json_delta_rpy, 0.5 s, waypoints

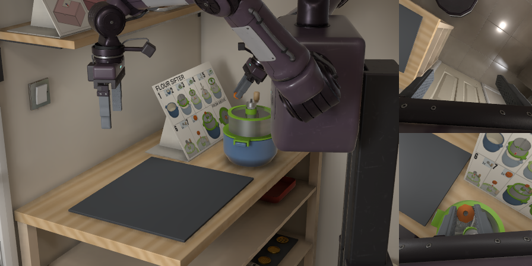R 227 -711 258, 55 4 -83, 18 -98 8, 30. L 491 144 465, 0 0 -100, 0 100 0, 110. Base. Camera 198 1490 927, 7 -93 -35, -100 -7 0

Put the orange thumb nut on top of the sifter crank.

{"right": {"position": {"x": -46.0, "y": -21.5, "z": -2.1}, "rotation": {"roll": 4.4, "pitch": 1.5, "yaw": 3.7}, "grip": 0.00}, "left": {"position": {"x": 0.4, "y": 0.0, "z": -0.2}}, "base": {"forward": -0.2, "left": -0.5, "turn_left": 0.0}}
